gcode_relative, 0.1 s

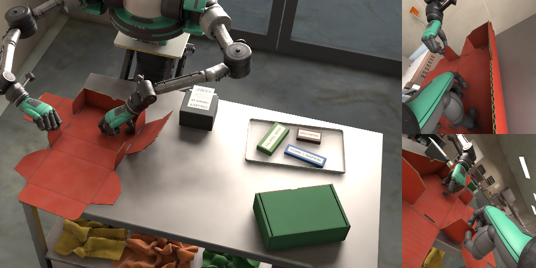R 640 -140 55, 25 35 -90, 7 92 37, 0, tips 18 37 106, 21 51 107, 6 44 72, -10 40 64, -21 40 58. L 530 45 2, 2 -1 -100, -39 92 -1, 34, tips 15 -13 109, 15 -80 110, 6 -44 74, -10 -40 66, -22 -39 59. Base. Camera 1795 602 1474, -67 -14 -73, -25 97 5

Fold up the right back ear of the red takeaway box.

T1 M100 (thumb) 0.2 1.1 -0.2
T1 M100 (middle) 0.0 0.0 -1.2
T1 M100 (ring) 0.1 0.1 -1.2
T2 G91 G1 X0.0 Y0.0 Z0.0 A0.0 B0.0 C0.0 S32.7
